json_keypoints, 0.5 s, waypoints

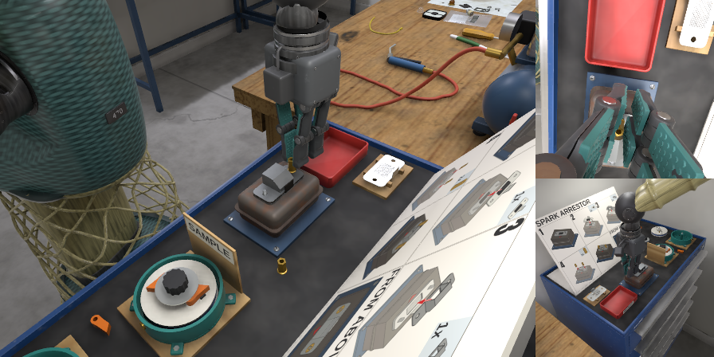R 712 -107 93, 2 -1 -100, 93 -37 2, 9. Camera 894 -517 438, -38 64 -67, 88 47 -5
{"arm": {"points": [710.4, -105.9, 212.8, 698.7, -101.3, 92.5, 725.9, -112.0, 93.0]}}

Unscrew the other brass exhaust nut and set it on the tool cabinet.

{"arm": {"points": [705.2, -107.3, 212.6, 684.0, -105.1, 92.5, 728.0, -108.5, 92.8]}}
